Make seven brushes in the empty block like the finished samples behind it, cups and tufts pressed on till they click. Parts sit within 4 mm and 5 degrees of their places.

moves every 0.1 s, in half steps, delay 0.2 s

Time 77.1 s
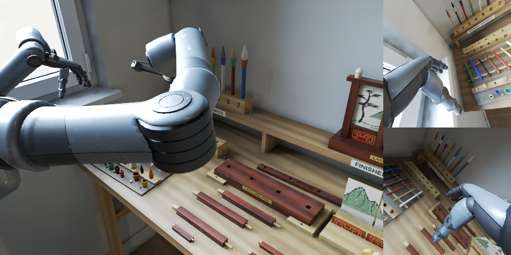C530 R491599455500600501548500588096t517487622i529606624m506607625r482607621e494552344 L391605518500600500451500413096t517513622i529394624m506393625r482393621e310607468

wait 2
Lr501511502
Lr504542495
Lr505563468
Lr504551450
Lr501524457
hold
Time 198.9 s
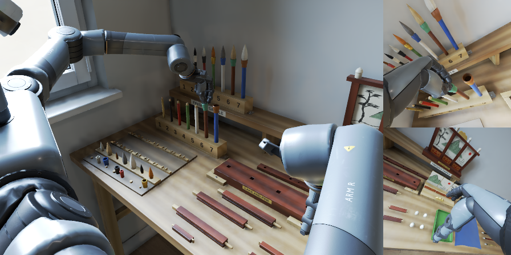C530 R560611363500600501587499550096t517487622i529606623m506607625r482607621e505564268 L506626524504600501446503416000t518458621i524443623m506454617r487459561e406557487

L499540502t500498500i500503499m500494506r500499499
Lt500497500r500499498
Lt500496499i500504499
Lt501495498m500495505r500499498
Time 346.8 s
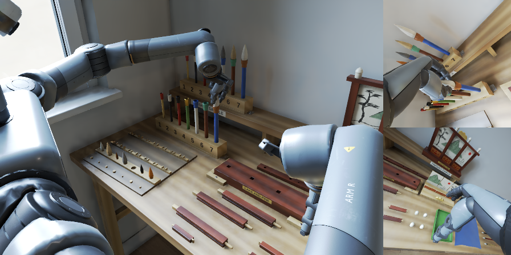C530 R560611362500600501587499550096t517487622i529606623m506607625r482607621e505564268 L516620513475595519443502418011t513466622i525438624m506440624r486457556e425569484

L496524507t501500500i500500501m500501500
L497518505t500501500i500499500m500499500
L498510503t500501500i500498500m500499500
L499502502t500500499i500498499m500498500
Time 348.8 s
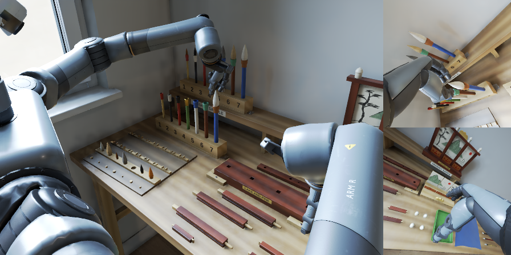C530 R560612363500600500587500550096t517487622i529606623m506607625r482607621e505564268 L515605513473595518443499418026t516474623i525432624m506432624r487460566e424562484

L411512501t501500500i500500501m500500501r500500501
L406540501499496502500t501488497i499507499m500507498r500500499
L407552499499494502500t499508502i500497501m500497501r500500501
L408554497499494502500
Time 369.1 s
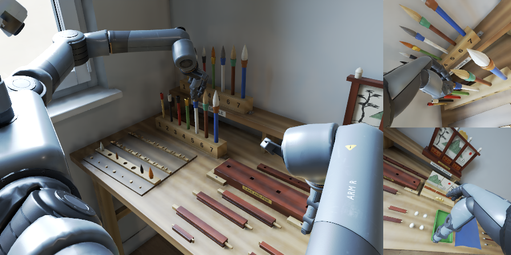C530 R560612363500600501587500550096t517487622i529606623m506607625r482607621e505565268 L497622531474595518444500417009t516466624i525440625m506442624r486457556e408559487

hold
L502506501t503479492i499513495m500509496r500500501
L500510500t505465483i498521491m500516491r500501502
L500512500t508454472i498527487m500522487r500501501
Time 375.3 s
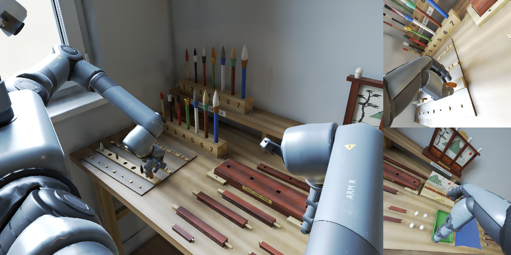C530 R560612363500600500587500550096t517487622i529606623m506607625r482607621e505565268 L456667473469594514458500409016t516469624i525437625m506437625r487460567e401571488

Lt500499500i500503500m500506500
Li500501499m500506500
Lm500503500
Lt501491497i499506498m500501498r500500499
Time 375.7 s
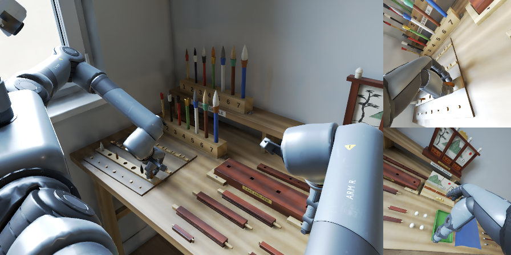C530 R560612363500600501587500550096t517487622i529606623m506607625r482607621e505565268 L456667473469594514458500409010t516468624i525441625m506443625r487460567e401571488

Lt502485496i499509498m500503497r500500497
Lm500504497
L500496500r500500497
L499474502i499509497m500505498r500500497
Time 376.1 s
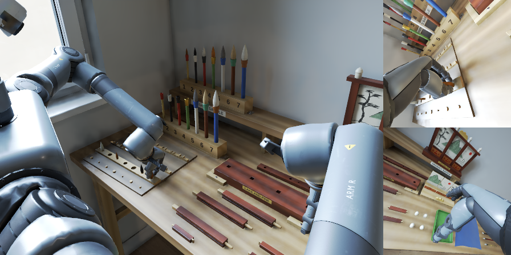C530 R560612363500600501587500550096t517487622i529606623m506607625r482607621e505565268 L456668473469594514458500409007t516466624i525441625m506443624r487460565e401571488

L502450508i499510497r500500497
L511434534497502493500t502487496r500500497
L523430560493502488500r500500497
L529432579491504485500t502486496
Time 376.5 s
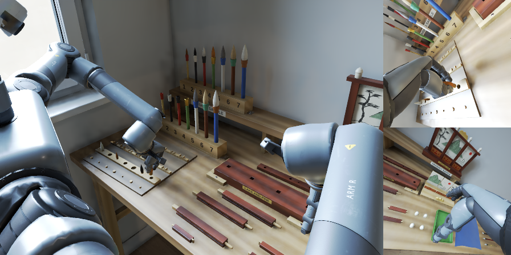C530 R560612363500600501587500550096t517487622i529606623m506607625r482607621e505565268 L457659476471595514458500409007t516466624i524442626m506444624r487460561e396565488

L533438589490504482500r500499497
L533440591492504480500t502485495i499510496m500505497
L534440590490504482500i499511496
L534440590492504483500t503484494m500506497r500499499
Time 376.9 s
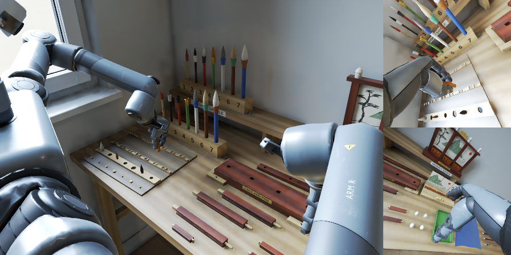C530 R560612363500600501587500550096t517487622i529606623m506607625r482607621e505565268 L464645494483598507456499410006t516466624i524442626m506444624r487459557e383556484

L534440590493504481500t503483494r500498499
L532440590492504480500i499511496
L532442590490504482500
L532442590492502483500
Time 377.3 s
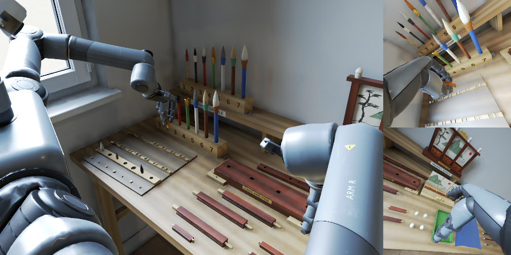C530 R560612363500600501587500550096t517487622i529606623m506607625r482607621e505565268 L472633513495600500453498412006t515465623i524442626m506444624r486457556e379553482

L533442591493504481500
L533446591493504481500
L532456586492502483500
L528486564495502489500
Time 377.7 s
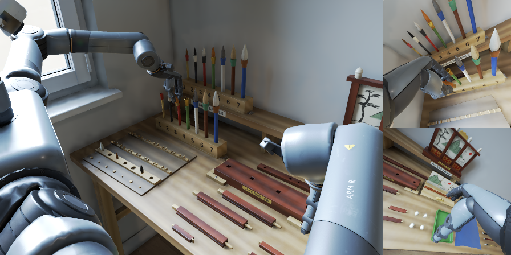C530 R560612363500600501587500550096t517487622i529606623m506607625r482607621e505564268 L480621533508599493450498413006t515465623i524442626m506444624r486457556e382554484

L521516540499502494500e529514510
L514520519e518506505
hold
L499502497
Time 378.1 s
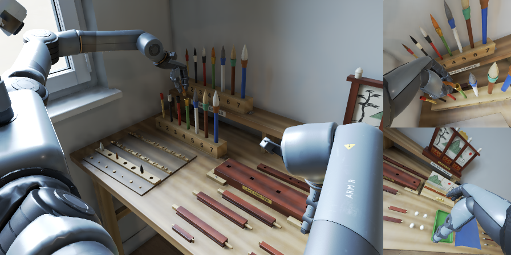C530 R560612364500600500587500550096t517487622i529606623m506607625r482607621e505564268 L485621543513599490449498414006t515465623i524442626m506444624r486457556e388557486

hold
hold
hold
hold
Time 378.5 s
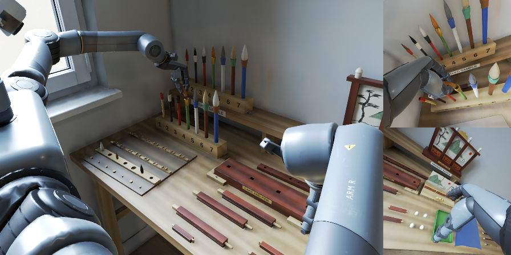C530 R560612363500600501587500550096t517487622i529606623m506607625r482607621e505564268 L485621542513599491449499414006t515465623i524442626m506444624r486457556e388557486

hold
L503504495503498499500
L507510493504496498500
L508512496503496499500
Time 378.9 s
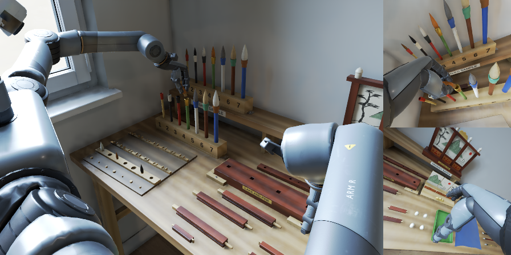C530 R560612363500600500587500550096t517487622i529606623m506607625r482607621e505564268 L485622542513599492450499414006t515465623i524442626m506444624r486457556e388557486

L503510499
L495506504
L489502505501500503500
L496500499507502514500t504483495i499512496m500505498
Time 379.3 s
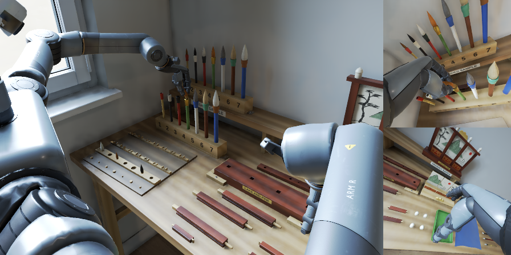C530 R560612363500600500587500550096t517487622i529606623m506607625r482607621e505564268 L486624542514599493451501413006t515465623i524442626m506444624r486457556e389558486

L507500493514502526500
L515500491520500532500
L518502490520500535500
L517502489520500535500
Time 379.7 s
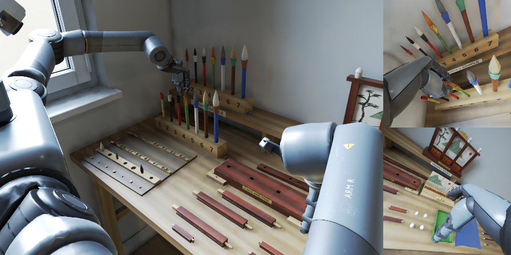C530 R560612363500600500587500550096t517487622i529606623m506607625r482607621e505564268 L486624542498600502450501413006t516465624i524442626m506443624r486457556e393557486

L513502492520500532500
L508500496511500519500
L504500498
L500500500502500501500
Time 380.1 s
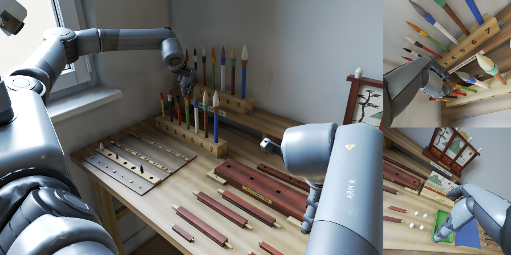C530 R560612363500600500587500550096t517487622i529606623m506607625r482607621e505564268 L488624541477596515450501413006t516465624i524442626m506443624r486457556e403557487

hold
hold
hold
L500506500t504479492i499515494m500508497r500500501
L500512500t506466484i498522490m500515493r500501501
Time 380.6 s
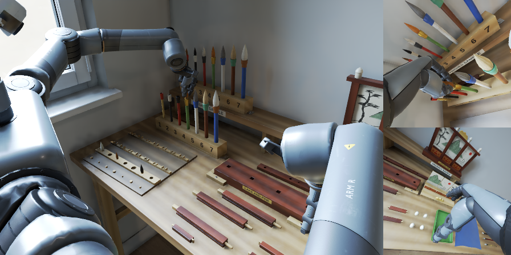C530 R560612363500600500587500550096t517487622i529606623m506607625r482607621e505564268 L488624541476596515450502413006t516465624i524442626m506443624r486457556e403557487

L499514502t508456474i498528486m500520489
L499512502t509456473m500519488
L497516501t510455473i498529485m500520488
L497524501r500499499
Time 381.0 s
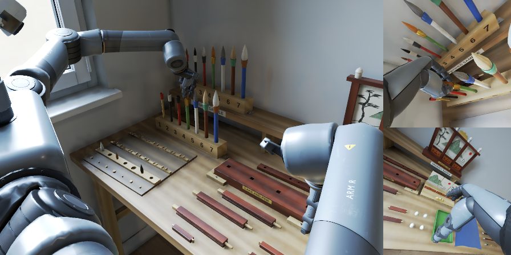C530 R560612363500600501587500550096t517487622i529606623m506607625r482607621e505564268 L488625541477596516450502413004t515464623i524442625m506444624r487458557e403558487

L497530501
L496534502
L495540504t509456473i498527486m500521487
L494544506
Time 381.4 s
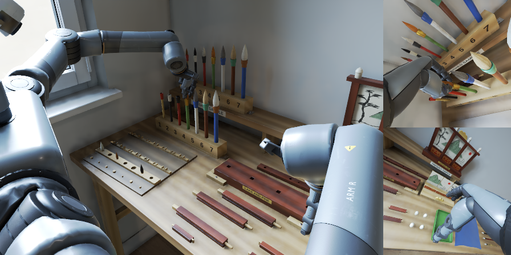C530 R560611363500600501587499550096t517487622i529606623m506607625r482607621e505564268 L488626541478596516450503413004t515464623i524442625m506445624r486457556e404558487

hold
hold
hold
L495534504t505475490i499514495m500511495
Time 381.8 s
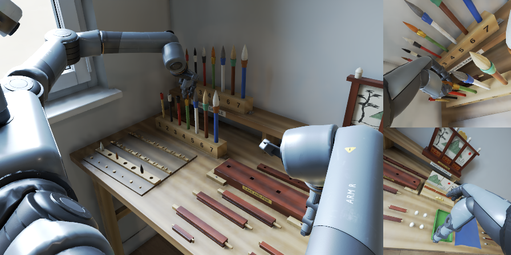C530 R560611362500600501587499550096t517487622i529606623m506607625r482607621e505564268 L488626541478596517450504413004t514463623i524442625m506444624r486457556e404558487

L495524504t501500500i500500501m500501500
L497518505t500501500i500499500m500499500
L498512503t500501500i500499500m500499500
L499500502t500500499i500498499m500498500
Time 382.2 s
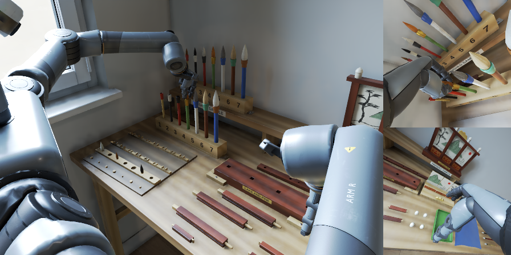C530 R560612363500600501587500550096t517487622i529606623m506607625r482607621e505565268 L488626541477596516450503413007t514466623i525441626m506444624r486457556e403558487

L499492497t501501500i500498500m500497500
Lt502506500i501493499m500492500r500502504
Lt503506500m500492500r500503506
Lt502503500i500497499m500496500r500503507
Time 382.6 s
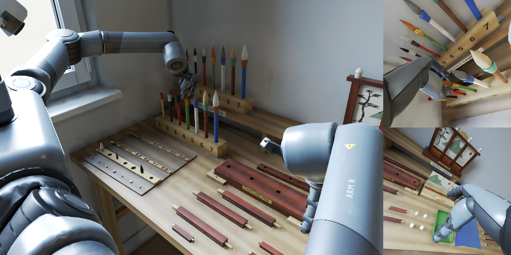C530 R560612363500600500587500550096t517487622i529606623m506607625r482607621e505564268 L488626541477596515450502413012t514468623i525438626m506441624r486457556e403558487

Lr500501506
Li500501500r500500504
Li500501500
Lr500500501
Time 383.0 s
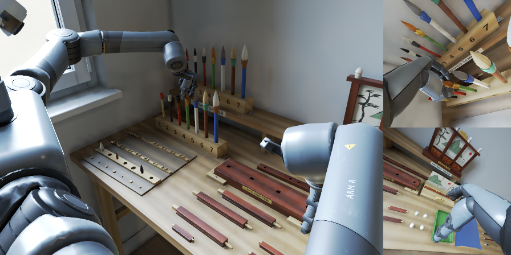C530 R560612363500600500587500550096t517487622i529606623m506607625r482607621e505564268 L488626541476596515450502413021t516472623i525434625m506435624r487460565e403558487

L500500500r500500501
L500494500
L500472500
L497444501
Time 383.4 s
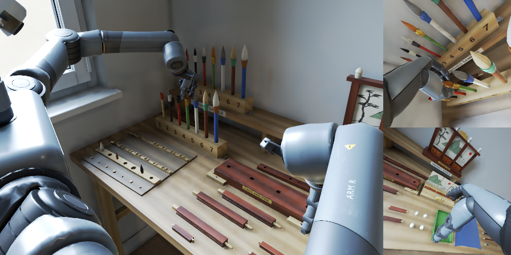C530 R560612363500600501587500550096t517487622i529606623m506607625r482607621e505564268 L488626541476596515450502413020t516472623i525435625m506435624r487460566e403558487

L489416498
L474414492t500498500i500502500m500502500
L443456484499500502500t501495499
L417508481501498503500t502482495i499509498m500507498r500500498
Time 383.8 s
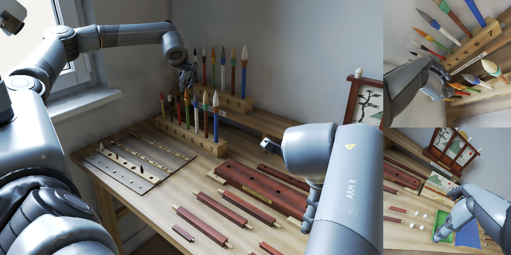C530 R560612363500600500587500550096t517487622i529606623m506607625r482607621e505564268 L486613541477596515450502413020t516472623i525435625m506435624r487460567e399553486

L406542479501496503500t501496499i500502499m500501499r500499500
L406556479t501488497i499507498m500506498r500500498
L409560478499496502500t499509503i500496501m500497502r500500501
L412558478498496503500
